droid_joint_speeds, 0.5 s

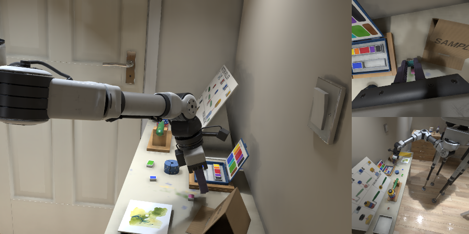R joints 95 100 -99 104 -98 65 49, 662 -391 41, 28 -21 -94, -60 -80 0, 18. Torso joints 578. Base. Camera 95 -898 464, 63 71 -31, 76 -64 9

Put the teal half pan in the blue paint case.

[-0.11, -0.08, 0.13, -0.13, 0.31, -0.04, -1.38, 1.00, 0.000, 0.000, 0.000, 0.000]
